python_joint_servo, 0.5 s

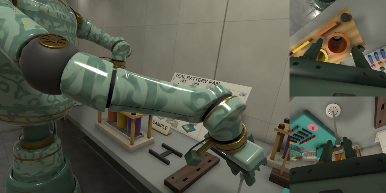R joints 64 30 -62 47 89 -55 -6, 685 -290 125, 51 26 -82, -45 89 0, 28. L joints 66 42 -83 133 111 -117 127, 288 144 177, -9 0 -100, 0 100 0, 77. Torso joints 407. Base. Camera 451 -659 395, -2 96 -26, 100 5 7
right.servo_j([1.114, 0.529, -1.079, 0.813, 1.558, -0.955, -0.099])
right.gripper.move(0.028)
left.servo_j([1.154, 0.741, -1.449, 2.315, 1.931, -2.037, 2.224])
left.gripper.move(0.077)
torso.move(0.407)
base.move(0.000, 0.000, 0.000)

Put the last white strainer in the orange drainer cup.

right.servo_j([1.115, 0.527, -1.077, 0.808, 1.561, -0.957, -0.102])
right.gripper.move(0.008)
